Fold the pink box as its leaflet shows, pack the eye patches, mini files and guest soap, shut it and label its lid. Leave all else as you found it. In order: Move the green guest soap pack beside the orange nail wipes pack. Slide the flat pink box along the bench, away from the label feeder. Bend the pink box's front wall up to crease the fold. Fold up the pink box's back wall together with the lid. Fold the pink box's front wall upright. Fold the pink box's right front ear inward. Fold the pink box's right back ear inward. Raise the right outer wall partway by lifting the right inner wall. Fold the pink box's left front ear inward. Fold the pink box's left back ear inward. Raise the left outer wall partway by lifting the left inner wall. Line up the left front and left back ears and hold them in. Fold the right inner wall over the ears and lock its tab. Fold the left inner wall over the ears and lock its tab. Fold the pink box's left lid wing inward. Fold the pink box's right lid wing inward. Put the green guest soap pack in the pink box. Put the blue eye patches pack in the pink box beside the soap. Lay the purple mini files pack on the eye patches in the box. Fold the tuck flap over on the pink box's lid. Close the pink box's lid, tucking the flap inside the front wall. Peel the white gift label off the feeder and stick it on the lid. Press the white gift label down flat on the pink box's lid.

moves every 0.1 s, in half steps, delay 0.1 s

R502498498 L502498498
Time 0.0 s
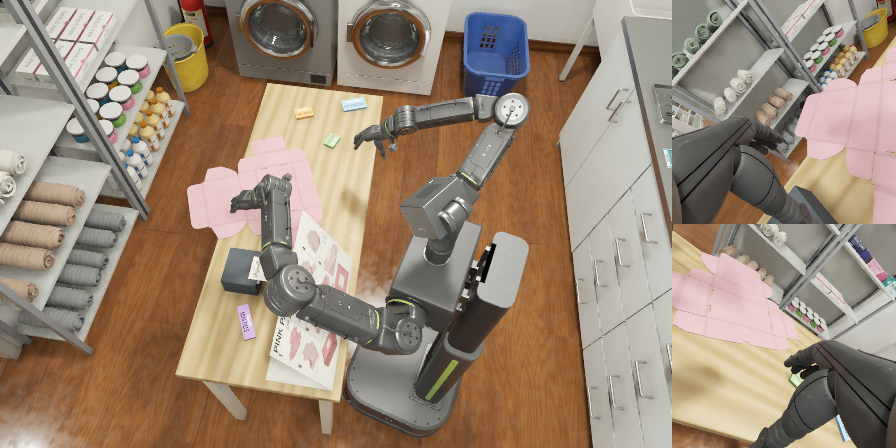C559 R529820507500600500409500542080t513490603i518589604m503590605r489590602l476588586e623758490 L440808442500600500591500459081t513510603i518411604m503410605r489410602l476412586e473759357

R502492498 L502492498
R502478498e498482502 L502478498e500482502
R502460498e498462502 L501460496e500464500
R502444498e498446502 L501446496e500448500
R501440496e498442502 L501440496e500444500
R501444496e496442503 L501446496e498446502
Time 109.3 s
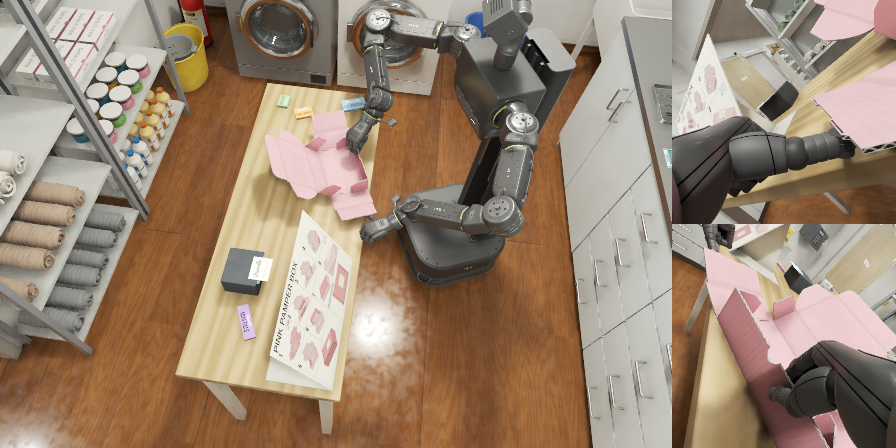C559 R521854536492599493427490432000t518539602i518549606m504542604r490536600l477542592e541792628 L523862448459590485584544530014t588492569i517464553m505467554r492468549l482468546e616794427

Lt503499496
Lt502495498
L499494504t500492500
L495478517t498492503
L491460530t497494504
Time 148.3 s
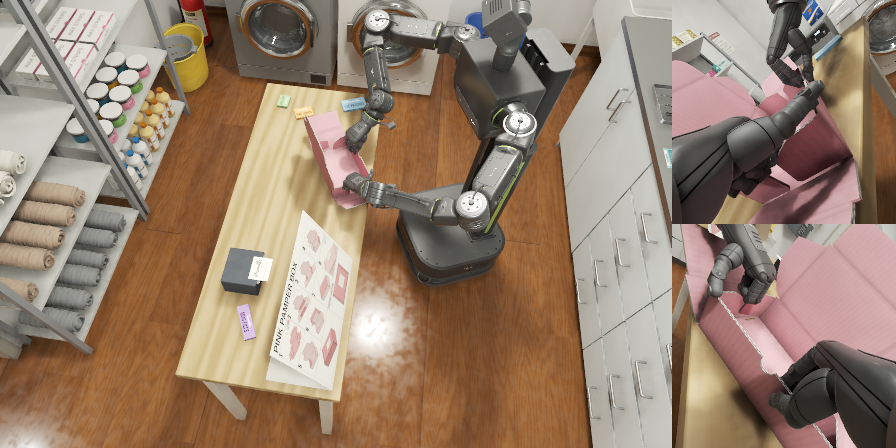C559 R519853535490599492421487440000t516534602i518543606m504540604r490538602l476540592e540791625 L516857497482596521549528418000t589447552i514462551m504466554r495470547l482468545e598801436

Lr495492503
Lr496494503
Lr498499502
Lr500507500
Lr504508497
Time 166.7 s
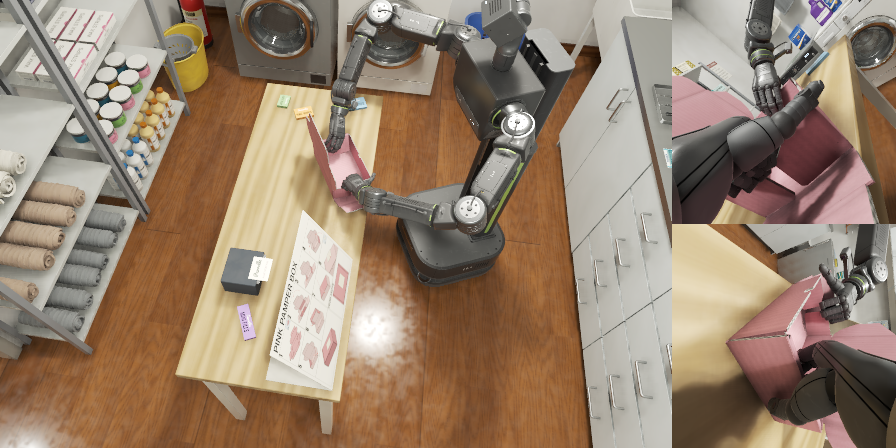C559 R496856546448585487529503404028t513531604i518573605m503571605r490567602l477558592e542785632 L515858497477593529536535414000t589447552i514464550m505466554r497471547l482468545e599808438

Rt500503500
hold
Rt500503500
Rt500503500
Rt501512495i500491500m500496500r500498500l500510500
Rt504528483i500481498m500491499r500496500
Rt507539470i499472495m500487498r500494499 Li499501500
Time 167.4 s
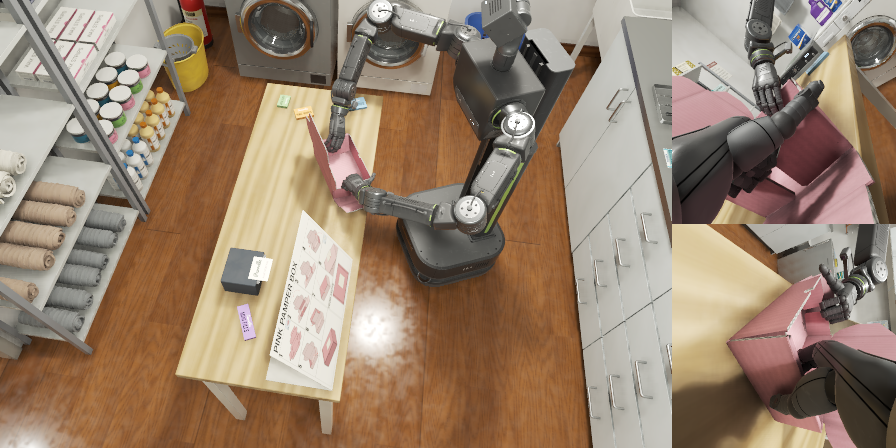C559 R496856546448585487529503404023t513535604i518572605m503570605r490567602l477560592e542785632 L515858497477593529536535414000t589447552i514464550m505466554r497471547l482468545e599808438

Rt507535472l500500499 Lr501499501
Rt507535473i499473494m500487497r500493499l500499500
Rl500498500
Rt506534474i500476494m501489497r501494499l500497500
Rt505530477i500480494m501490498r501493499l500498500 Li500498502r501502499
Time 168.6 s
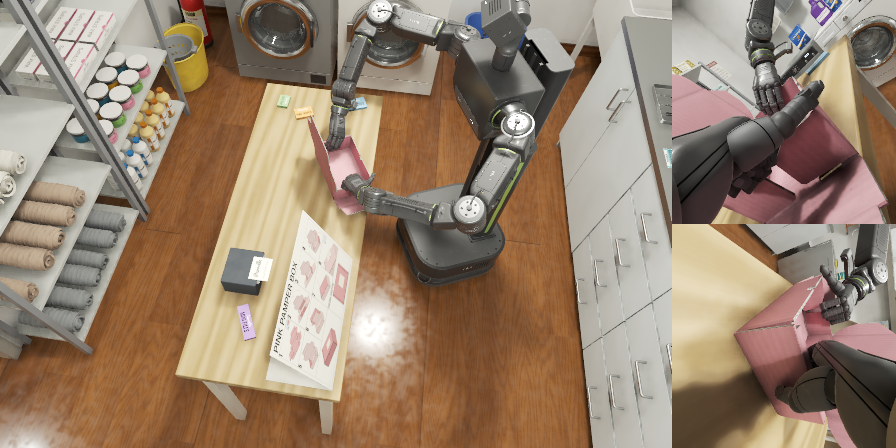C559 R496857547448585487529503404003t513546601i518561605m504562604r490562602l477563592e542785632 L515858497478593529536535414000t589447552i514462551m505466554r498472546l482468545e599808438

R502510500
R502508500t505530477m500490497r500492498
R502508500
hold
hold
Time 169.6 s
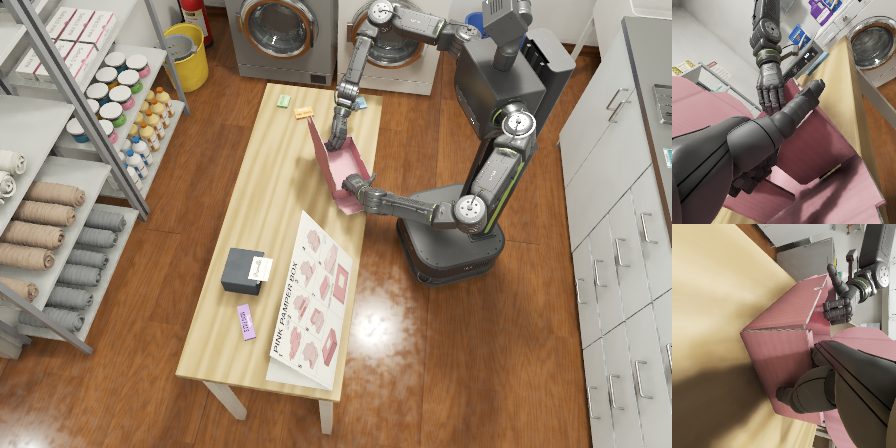C559 R496858546440579484528502404004t511545601i517561605m503562604r490562602l478563592e543786633 L515858497478593529536535414000t590448551i514462551m505466554r498472546l483468545e598808438

R500526500t503509496i500494499r500496499
Rt504514493m501499500r500498500
Rt505513493i500496500l500501500 Ll501500500
Ll501500500
R498520502t505512494
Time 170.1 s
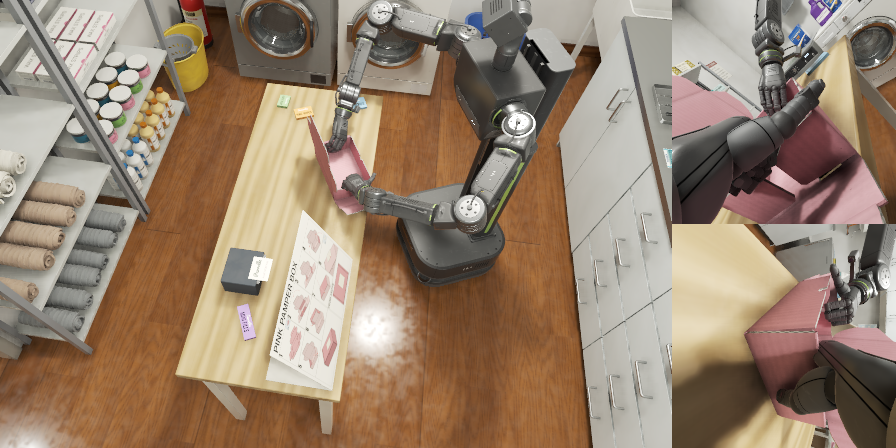C559 R497859546440578484528502404005t510543602i517561605m504562604r489562602l477563592e543787633 L515858497478593529536535414000t590448551i514462551m505466554r498472546l485467546e598809438

hold
Rt505511495i500496499m500499500l500499500 Ll501499500
Rt505515493i500494499 Lt499499501l499500500
R496514503t507524485i500488497m500495499r500496500 Ll499500500
R496510503t508526483i500487497
Rt508529483i500485496m500493498l500498500
Rm500493498r501495499
hold
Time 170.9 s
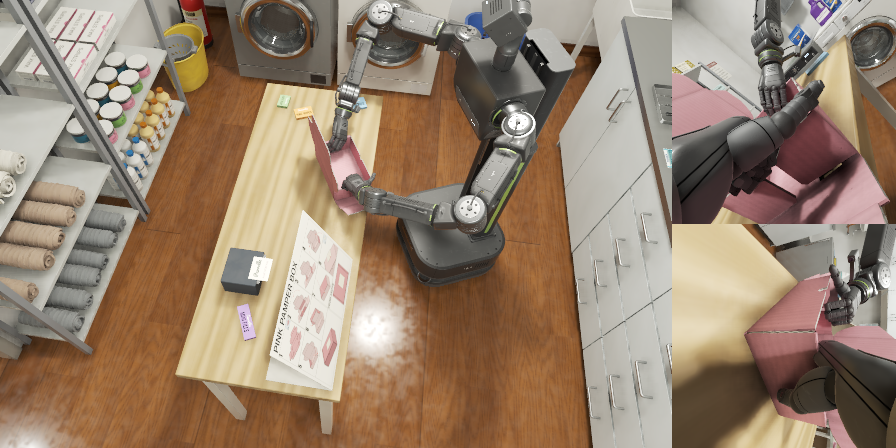C559 R497859546440579484528502404004t510544602i517560605m504562604r489562602l477562592e543786633 L515858497478593529536535414000t589447552i514462551m505466554r498472546l484467545e598809438

Rt508529481
hold
hold
L501458496496500501500
L504418487492498501500
L512390465483492507500
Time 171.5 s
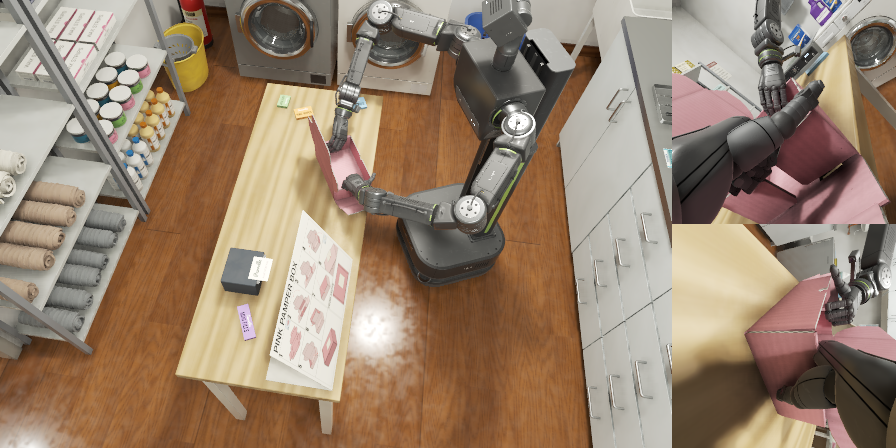C559 R497859546440578484528502404004t510545602i518561605m504562604r490562602l477562592e543786633 L515857497478593528536535414000t589447552i514462551m505466554r498472546l484467545e599808438

L521390442473488511500e540412461
L528398426466484512500
L532408415462484515500
L535430405462488517500
L537456392463494519500
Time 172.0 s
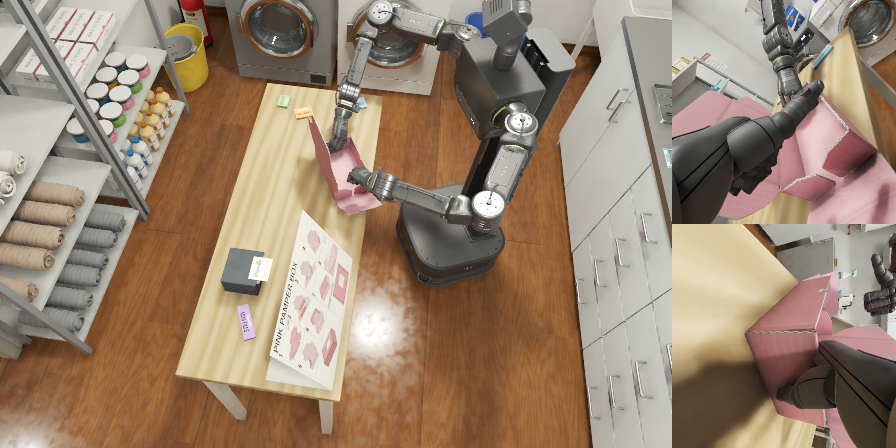C559 R497859546440578484528502404004t510545602i518561605m504562604r490562602l477562592e543786633 L519837486470595509541522411000t589447552i514462551m505466554r498472546l484467545e607792431

L539488382465500520500
L540512376467506522500
L541526373469508521500
L540530378471510521500
L529524410478506514500
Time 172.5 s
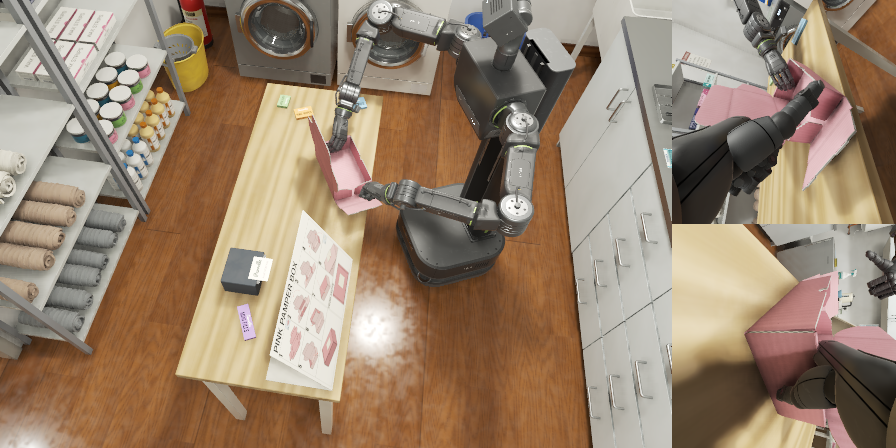C559 R497859546440578484528502404004t510545602i518561605m504562604r490562602l477562592e543786633 L526833462456589488539507408000t589447552i514462551m505466554r498472546l484467545e623790425

L518514448
hold
hold
hold
hold
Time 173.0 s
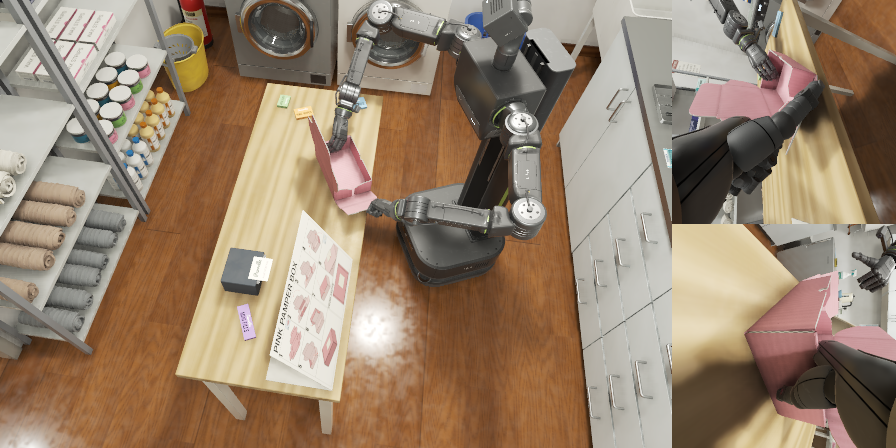C559 R497859546440578484528502404004t510545602i518561605m504562604r490562602l477562592e543786633 L530836451451585481537500407000t589447552i514462551m505466554r498472546l484467545e630791424

Lt499508509i500505509m500502515r498503514l501505509
Lt490523527i503501534m499478545r492487544l499500532
Lt474537540i505477551m499450548r491446553l494473545
Lt450544540i504450542r494437537l489445530
Lt433537525i501450518r497453511l497447509
Lt449525509i498470500m500486500r502482499l503473495
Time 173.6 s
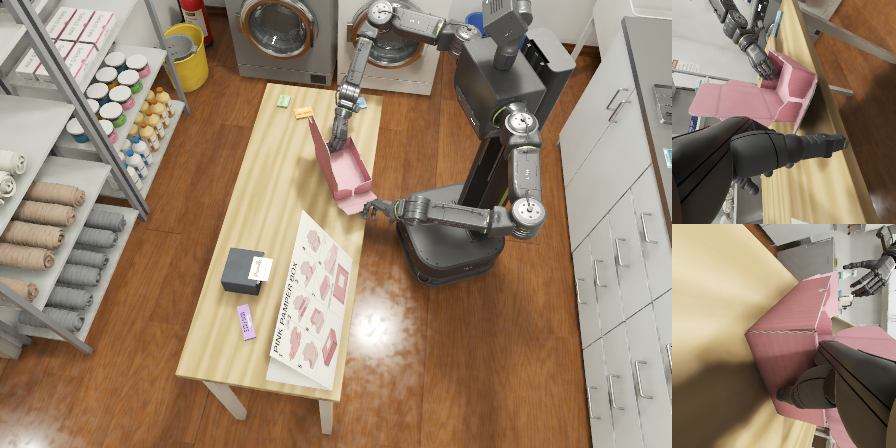C559 R497859546440578484528502404004t510545602i518561605m504562604r490562602l477562592e543786633 L530836451451585481537500407039t564485594i519442605m504426605r488430604l473444593e630791424

Lt474513500i499488497m500491500r501493499l502490496
Lt493506498l501493497
Lt497502499l501496498
L500506502t498496501i500503501m500503500r500503499l501501501e496494499
L499534504t499491501i500509501m500509500r500509500l501506503
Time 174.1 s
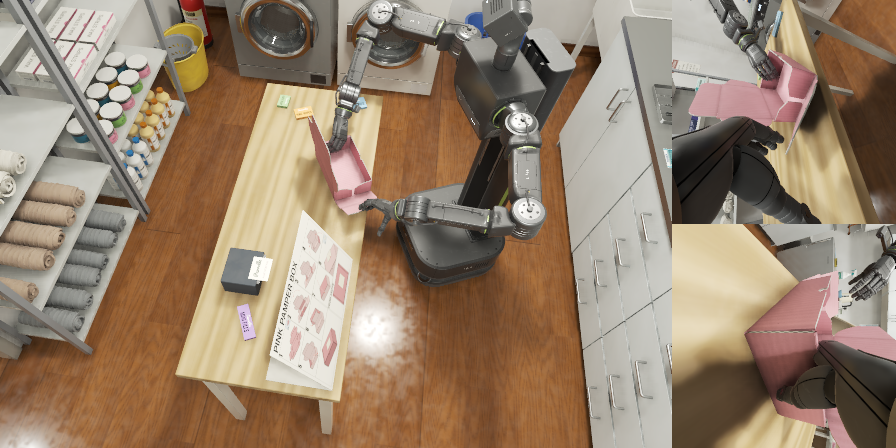C559 R497859546440578484528502404004t510545602i518561605m504562604r490562602l477562592e543786633 L530836451451585481537500407081t514510603i518411604m504410606r489410603l476413587e630791424

L496564511t500486501i500512501m500511500r500511500l500509504
L490574524t500487500i500511500m500511500r500512500l500508504
L486564537500502500500t500493500r500507500l500507502
L482536550t500491500i500505500r500506500l500505501
L481510556t500498500i500501500r500501500l500501500
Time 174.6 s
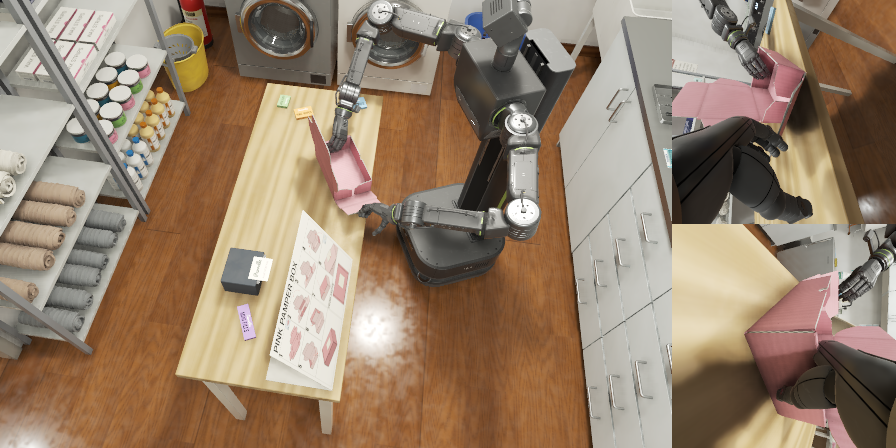C559 R497859546440578484528502404004t510545602i518561605m504562604r490562602l477562592e543786633 L528846453451585481537500407057t513494605i518426606m504424606r489425602l477424592e627793424

L481486556t500496500i500501500m500501500r500503500l500499499
L483474556t500501500i500499500m500498500
Rt507530480r499496499l501498500 L480466552m500497500l500502500
Rt508529481r500495499l500498500 L484462547500502500500l499498499e473484507
L482464548502502502500i500498499e471482507
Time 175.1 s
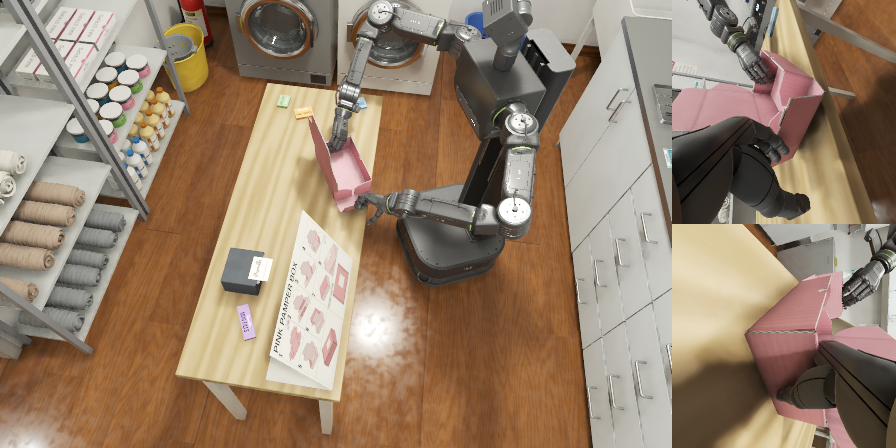C559 R497859546440578484528502404004t510545602i518561605m504562604r489562602l477562592e543786633 L525844463450585481536501407047t513491605i517431606m503431605r489428602l478431593e622792425

L482468550504504501500t500501500
L480472552505504503500m501497501
L480474552507504503500
L480478552507504503500
L481482554506504501500
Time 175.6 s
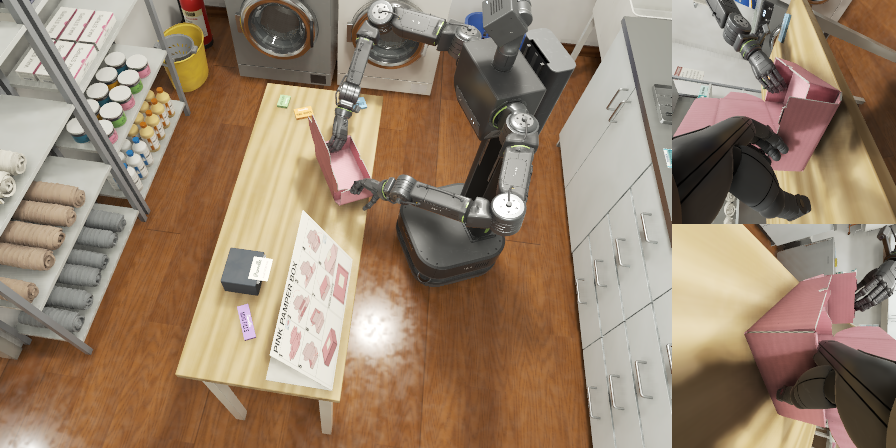C559 R497859546440578484528502404004t510545602i518561605m504562604r489562602l477562592e543786633 L521838473449584485534504406050t513492605i517429605m503429606r489429602l478430593e616790427

L481490556504504501500i500501501
L479496556504504501500
L479500556
L481504556504504501500m500500499
L481512554
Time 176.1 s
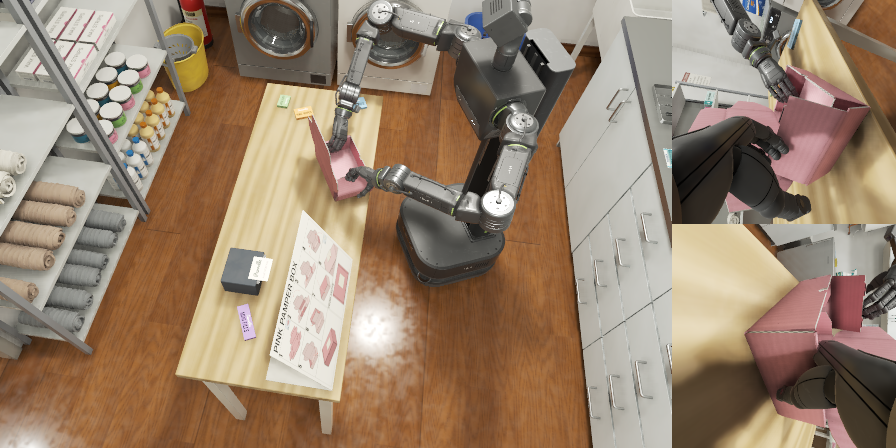C559 R497859546440578484528502404004t510545602i518561605m504562604r489562602l477562592e543786633 L517836484447584489532508405051t513492605i517429606m504428606r489429602l478430593e609790429

L484522549m500501500e463502519
L484530547i500499499m500501500
L485534545
L488538535498498500500i501497500m500501500
L492542526496498499500i501494500
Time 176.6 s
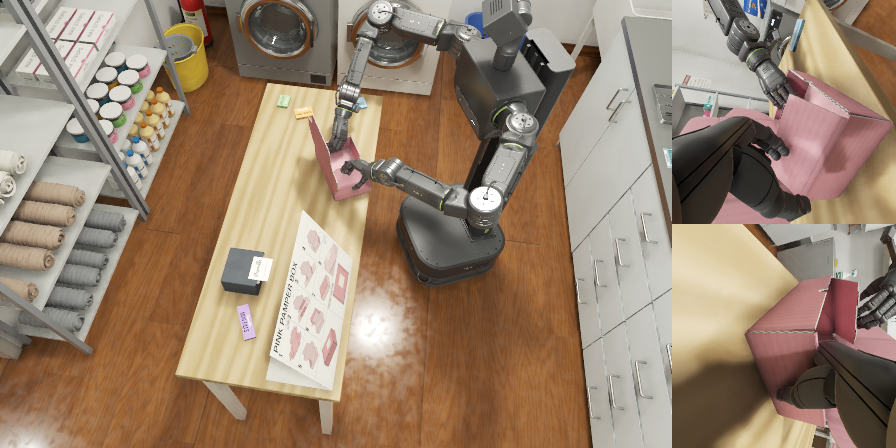C559 R497859546440578484528502404004t510545602i518561605m504561604r489562602l477562592e543786633 L514840493447584491531509405048t513492605i517434605m503429605r489429602l477430593e602791433

L497544517496498499500
L498546512495496497500i501494500
L502550502491494497500
L506554489487492496500
L512552476481488493500i501499501
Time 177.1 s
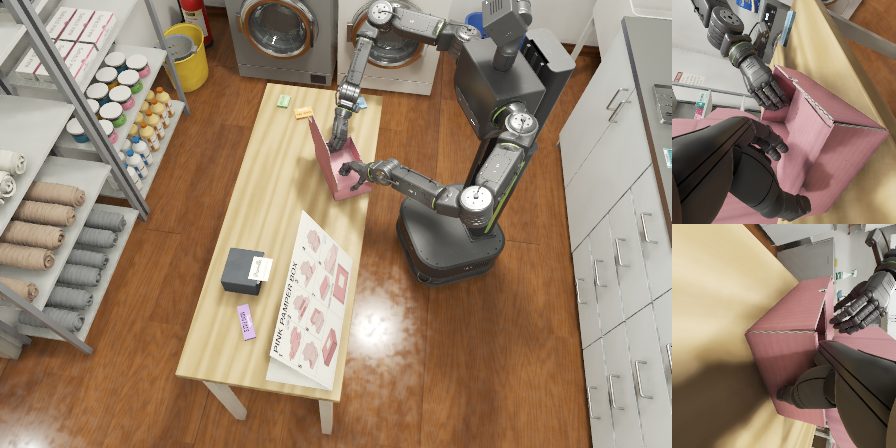C559 R497859546440578484528502404004t510545602i518561605m504562604r489562602l477562592e543786633 L513848497448585487533506406051t513492605i518427605m504429605r489429602l477430593e598794435

L515546469478486492500i501501501
L512532474483488493500
Li501504500l500501500
L503508491493496497500i500504500l499497499
Li500504500
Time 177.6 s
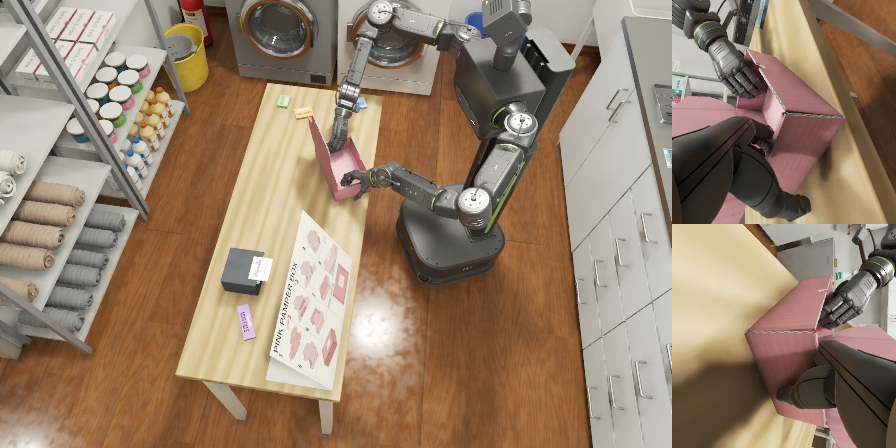C559 R497859546440578484528502404004t510545602i518561605m504562604r489562602l477562592e543786633 L515856492453584474540494408052t513492605i518426606m503429605r489429602l478431593e598797436

Li500504500
Li500504500
Li500505500l500497499
Rt508533476i499482495m500491498r501494499l499498500 Lt500497500i500501500r500503500
Rt509536471i499479493m500490497 Lt500496500r500505500l500499499
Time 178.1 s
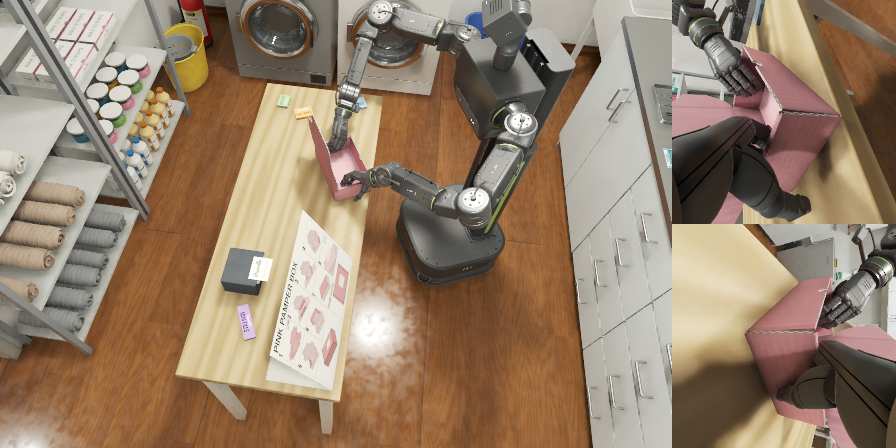C559 R497859546440578484528502404004t510545602i518561605m504562604r489562602l477562592e543786633 L515856492454584473540493409051t513492605i518428605m503429605r489429602l477430593e598797436

Rm500489497r501493499l500497500 L502500500502502502500t500496500i499500500r500505500l499499499
Rt510537470 Lt500496500r500505500l499499499
Ri500478493 Lt500496500i500501500r500505500l499498498
L500502500502502500500t500496500r500500499
Lt500496500i501500500l499493498
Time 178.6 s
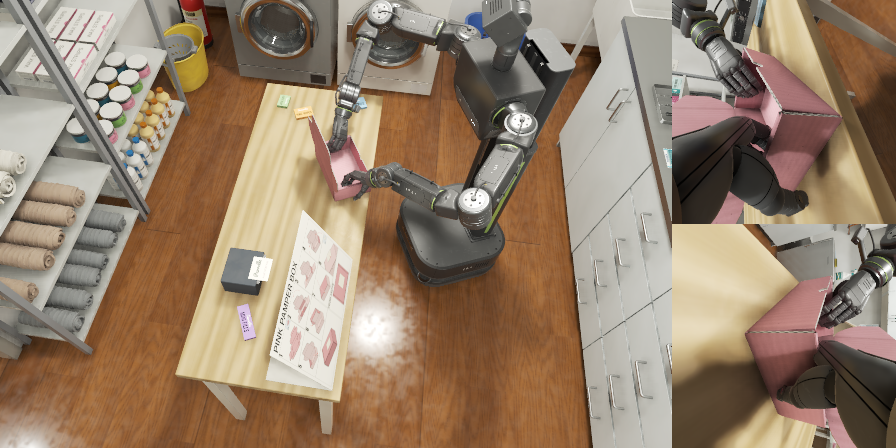C559 R497859546440578484528502404003t510545602i517561605m503561605r490562602l477561592e543786633 L515856492453584474540494408046t513487605i517427605m503429605r489434603l477431593e598797436

L502502498502502500500t500496500
L502500500502502502500t500496500l500496500
Lt500496500i500501500
L502500500502502502500t500496500r500500501
Lt500496500
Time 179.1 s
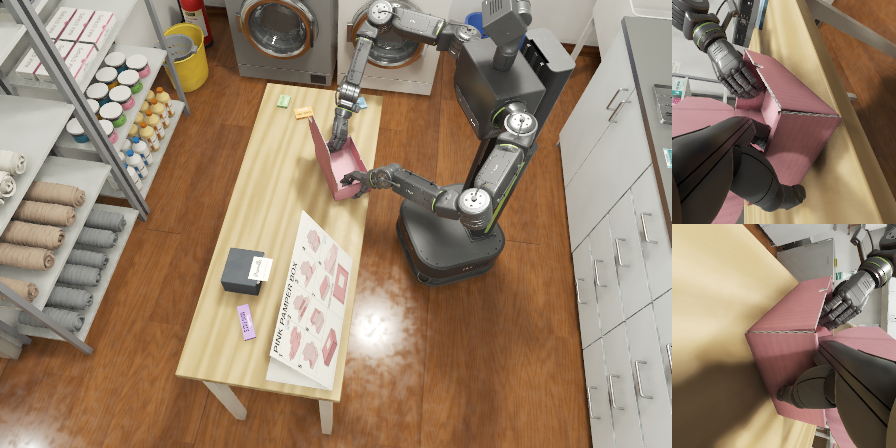C559 R497859546440578484528502404003t510545602i516560605m503561605r490561602l477561592e543786633 L515856492452585476539495408041t513481605i518426605m503429605r489433602l476424591e599797435

Lt500496500
L502502500502500500500t499496500
L502502500502502500500
Lt500497500
Lt500496500
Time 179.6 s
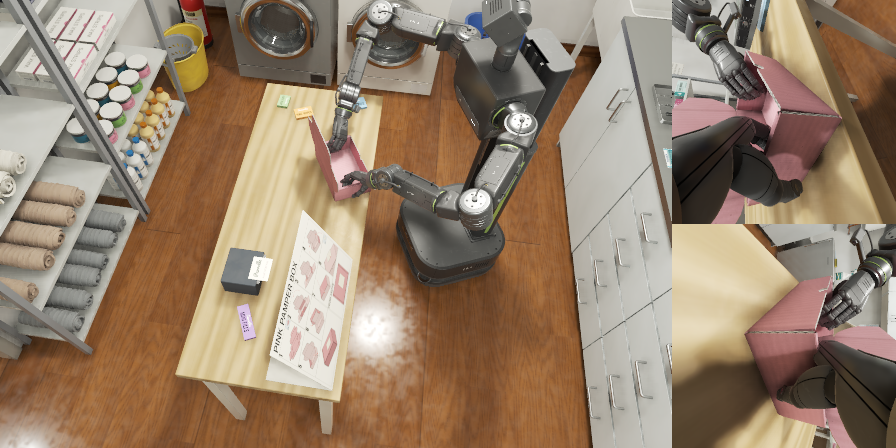C559 R497859546440578484528502404003t510545602i516560605m503561605r490562602l477561592e543786633 L516856492452585477538496408035t512475605i518426605m503429605r489433603l477424592e599797435

hold
Lt500496500
Lt500496500
Lt500496500
Lt500496500
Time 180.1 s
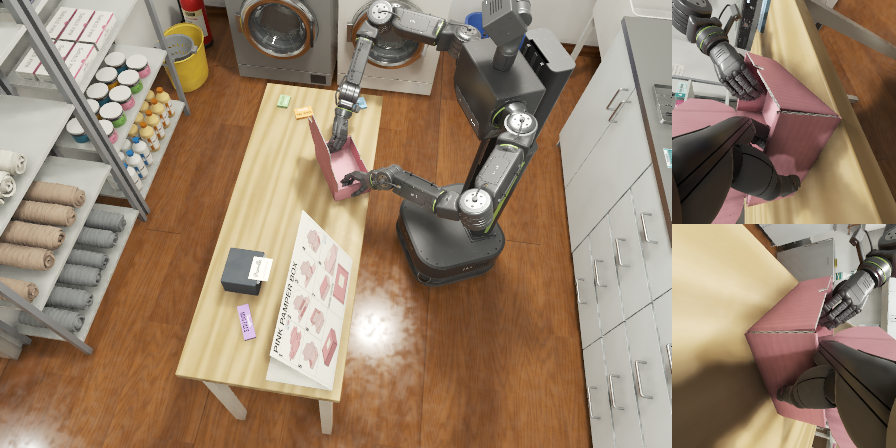C559 R497859546440578484528502404003t510545602i516560605m503561605r490562602l477561592e543786633 L516856492452585478537497407030t513470605i517426605m503429605r489433603l477424592e599797435

Lt500495500
Lt500498499i500502500
Lt501487494i500509500m500504499r500502499l500501500
Lt504472483i500519498m500510498r501504499
L500500500t507462471i500527496m500514497r501505499l500503501
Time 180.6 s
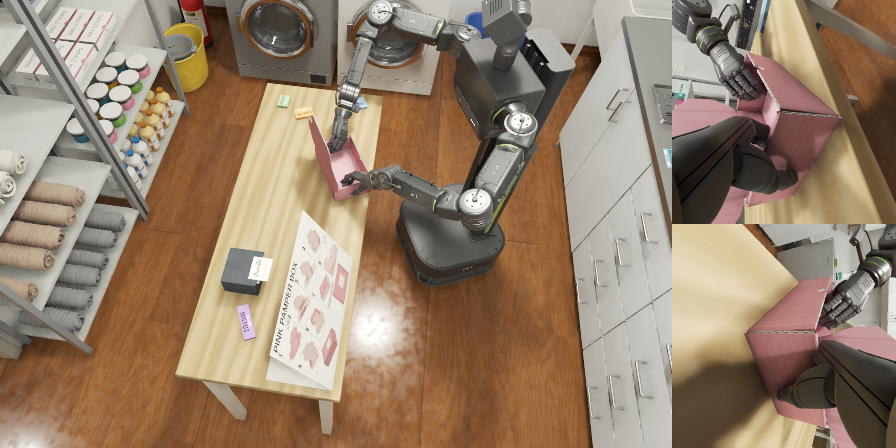C559 R497859546440578484528502404003t510545602i516560605m503561605r490562602l477561592e543786633 L516856492452585478537497407023t513464604i517427605m503429605r489433602l477425592e599797435

Lr500503500l500503501
Lt507464472i499525495m500512497r500507499
Lr500506499l501500500
Li499522495m501510498r500502500
Li500518496r500498501
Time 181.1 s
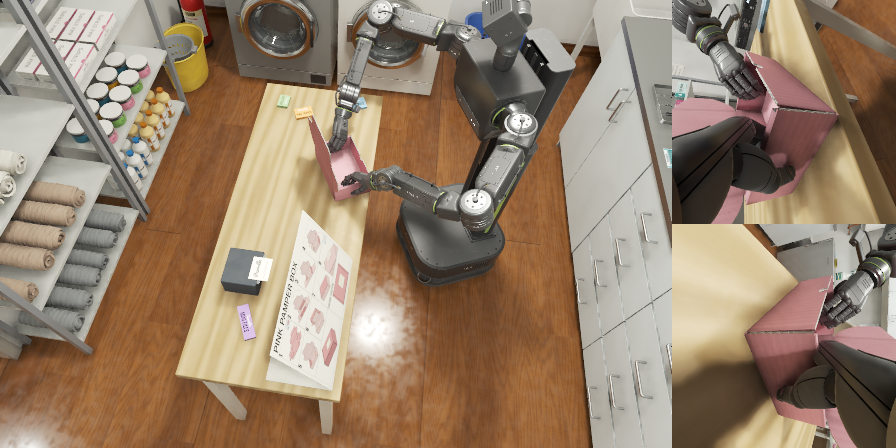C559 R497859546440578484528502404003t510545602i516560605m503561605r490561602l477561592e543786633 L516857491452585478537497407010t513459602i517436605m503436604r489438601l477428593e600797435

Lt507465474i500516496m500508499r500506499
Li500516495r500506499
Li500517495
Lt507465472
L498502511t507465471r501505499
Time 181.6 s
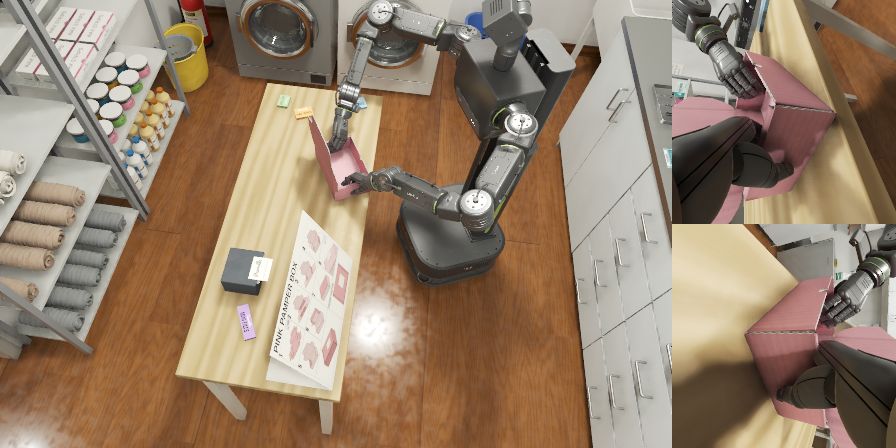C559 R497859546440578484528502404003t510545602i516560605m503561605r490561602l477561592e543786633 L516857491452585477537496407004t513456602i518440605m503439604r489439602l477427592e600797435

L498506511
L500508510502500502500
L500510510m501508497
hold
Lt507465472
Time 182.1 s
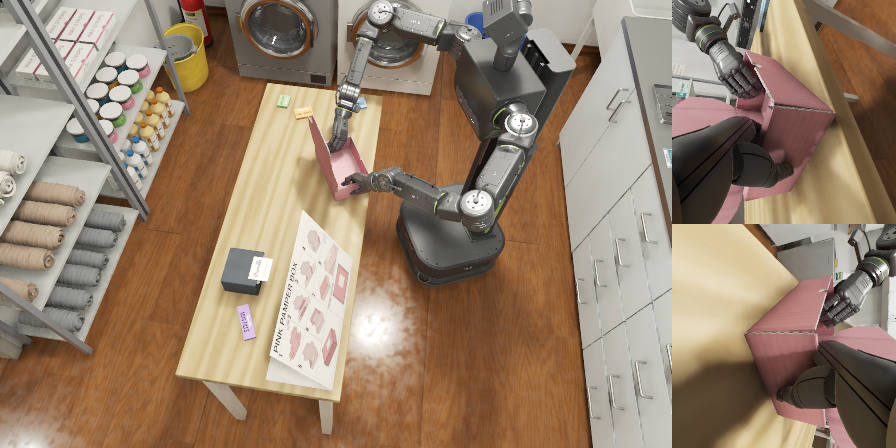C559 R497859546440578484528503404003t510544602i516560605m503561605r490561602l477561592e543786633 L516857491451584478538497407003t512456602i518440605m503439604r490439602l477427592e600797435

hold
Lt508464470i499518494r500506499
hold
hold
Lr500505499
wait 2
Rt509533477i501483495m500492498l500498500 L500514510493500509500t507469477i500514496m500506498r501504499
Rt508527483i501487497m500494498r500495499l500499500 L500520510491500520500t505474483i500510497m500504499r501503499l500499500
Rt507524486i500489497m500495498r500496499 L500522510492500522500t504478486i500508498m500503499
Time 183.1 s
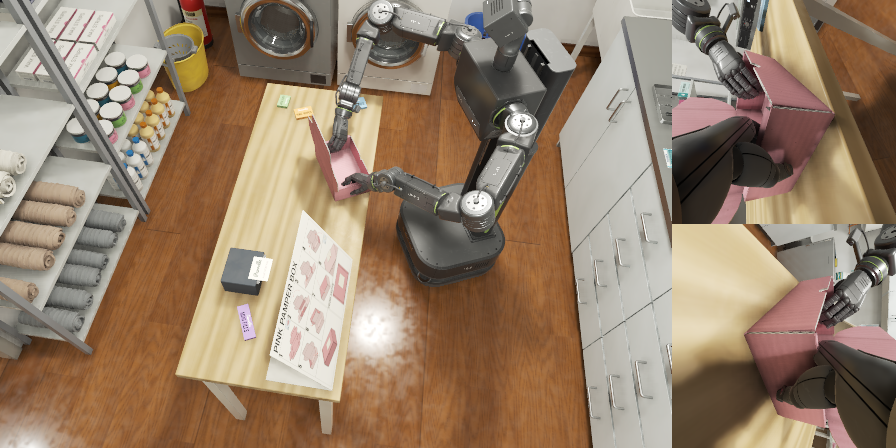C559 R497859546440578484528503404003t510544603i518560605m503561605r490561602l477561592e543786633 L516857491449583477538498407004t512456602i517440605m503439604r489439602l477427592e600798435

Rt506521489i499491498m500496499 L500524510t504481489i500506499m500502500
Rt505519490i500492498m500497499 L497524509t505482491i501504499l500499500
Rt505518491i500493498r500497499 L497524507t506483492m500501500r500502500
Rt505517492i500494499m500498499 Lt506484492i500502500
Rt505516492 L497520505t507484492
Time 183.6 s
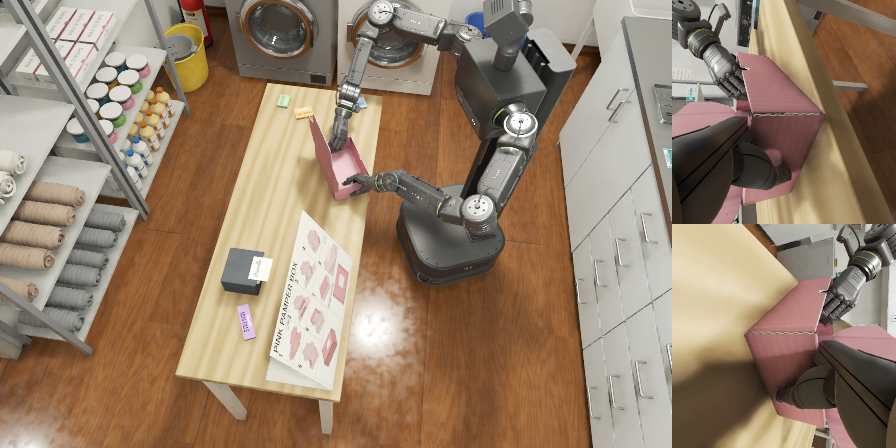C559 R497859546440578484528502404005t510544603i517560605m503561605r489561602l477561592e543786633 L516859492443578475539498408006t508459603i517442604m503440604r490440602l477426592e602803434

Rt505515493i500494499r500498500 L496518503498502500500m500499500r500499500
Lt507484493i500501500
hold
Rt505514494r501497499 L496516503t507484493r500501500
hold
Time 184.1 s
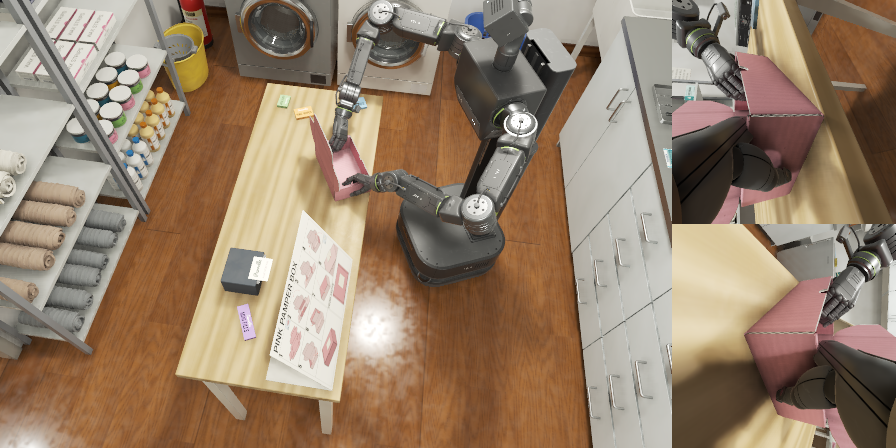C559 R497859546440578484528502404005t510544603i517561605m503562604r489562602l477561592e543786632 L516860492443578475539498408007t507460603i517442604m503439604r490439602l477426592e602803434

Ri500495499l500499500
Rm500498500r500498500 L496516503t507485494i501500500r500499500
L496520503
L496522503
Rl500500499 Lr500501500
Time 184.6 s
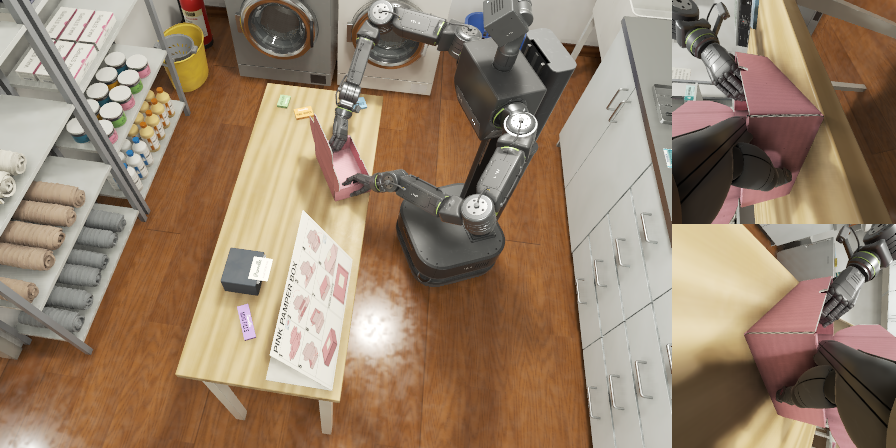C559 R497859546440578484528502404005t510544603i517561605m503562605r490562602l477562592e543786633 L516860492443578475539498408007t507460603i518441605m503439604r490439602l477426592e602803434

Lt507484493i499500500l500499500
Rl500499500 L496520501
Lr500499500
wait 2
R502504498500502500500t505517491i499493498m500497499r500497499 L496508501t507481491i500502499m500501500r500501500e496500503
R504496499502504498500t506523486i499489497m500495498r500496499 L492498503498504500500t509475487i500506499m500503500r500502500
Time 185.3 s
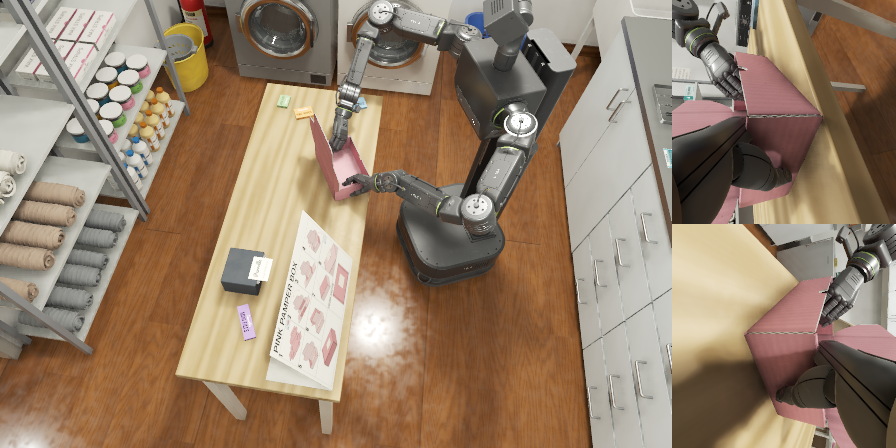C559 R497859546440578484528502404005t510544603i517561605m503562605r490562602l477562592e543786633 L516860492444579475539498408007t507460603i517441604m503439604r490439602l477425592e602803435

R504496513502508498500t506524485m500494498 L484492515498508500500t509474486l500501500
R501496530500512500500t507527485i500487497m500493498 L477488530498512500500t508472486i500508498m500504499r500503500
R500502538500512502500l500498500 L474494541498514502500
R502506536498510502500 L477500542500512502500r500504499
R504508524 L485502533
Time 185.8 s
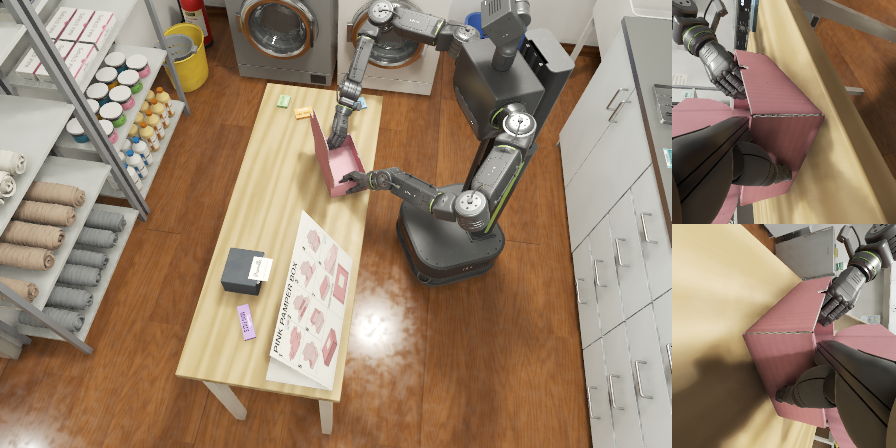C559 R497859551440579489522503402004t510543603i517560605m503561604r489561602l477561592e545789637 L512859495443579477534497406005t508459604i517442604m503441604r490440602l478429593e598800436

L493502521500506502500t507472485r500504499
Rm501494499
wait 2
R502504500t505522489i500491498m500496499 L500498510t506477489i500505498r500502500
R502502498502500500500t502508497i500497499m500499499r500499500l500499500 L500496510502502500500t502492498i500502500m500501500r500501500l500499500
Rt500499500i500501500m500501500r500501500l500501500 L499494508t500501500i500499500m500499500r500499500
